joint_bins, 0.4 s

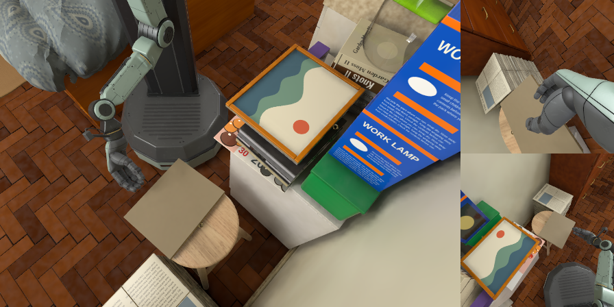R joints 29 -15 101 42 -59 70, 513 -39 539, 66 72 -23, 27 -51 -82, 51, tips 20 21 149, 27 91 150, 5 91 150, -16 92 145. Torso joints 429. Camera 812 266 1423, -41 2 -91, 2 100 1

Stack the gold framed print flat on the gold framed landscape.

150 129 86 165 122 148 112 128 128 128 128 128 128 128 128 128 128 128 128 128
